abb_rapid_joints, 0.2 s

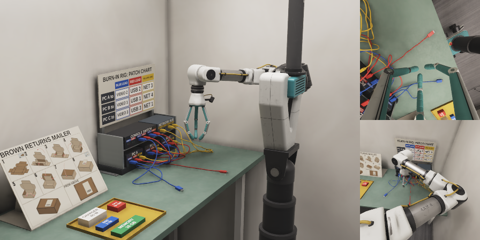R joints 73 60 -72 124 88 -93 -57, 482 -225 175, -3 10 -99, -51 86 10, 19, tips 0 -11 200, 19 10 200, -13 8 199. Torso joints 418. Base. Camera -510 1583 781, 50 -83 -25, -86 -51 0
MoveAbsJ [73.4,59.6,-72.3,124.2,87.9,-92.9,-57.4], vmax, fine, tool0;
g_MoveTo 19.1;
Set_thumb [0.0,-11.0,199.7];
Set_index [18.5,10.5,200.0];
Set_middle [-13.4,7.7,199.3];
Set_torso [417.7];
Set_base [0.0,0.0,0.0];

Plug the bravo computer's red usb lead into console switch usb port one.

MoveAbsJ [71.0,63.4,-73.5,130.1,87.0,-93.3,-82.1], vmax, fine, tool0;
g_MoveTo 19.2;
Set_thumb [0.0,-10.2,199.8];
Set_index [18.8,10.6,200.1];
Set_middle [-13.5,7.8,199.3];
Set_base [0.0,-0.1,0.0];
